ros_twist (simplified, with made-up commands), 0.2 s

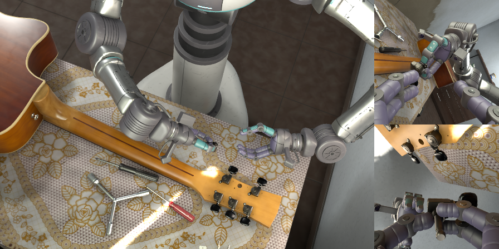R 322 132 107, -24 81 -53, -49 -57 -65, 1, tips 0 -8 83, 8 6 85, -8 5 84. L 298 187 133, 36 -93 0, -46 -18 87, 30, tips 0 21 97, 8 -21 96, -8 -21 96. Camera 668 161 929, -41 -10 -91, -37 93 6

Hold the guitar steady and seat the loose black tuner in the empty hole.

right_twist: {linear: {x: -0.005, y: -0.001, z: 0.040}, angular: {x: 0.71, y: 0.48, z: -0.28}}
right_gripper: {position: 0.000}
right_thumb: {thumb_x: 0.000, thumb_y: 0.000, thumb_z: 0.000}
right_index: {index_x: 0.000, index_y: 0.000, index_z: 0.000}
right_middle: {middle_x: 0.000, middle_y: 0.000, middle_z: 0.000}
left_twist: {linear: {x: 0.002, y: -0.014, z: 0.003}, angular: {x: 0.00, y: 0.00, z: 0.00}}
left_gripper: {position: 0.030}
left_thumb: {thumb_x: 0.000, thumb_y: 0.000, thumb_z: 0.000}
left_index: {index_x: 0.000, index_y: 0.000, index_z: 0.000}
left_middle: {middle_x: 0.000, middle_y: 0.000, middle_z: 0.000}
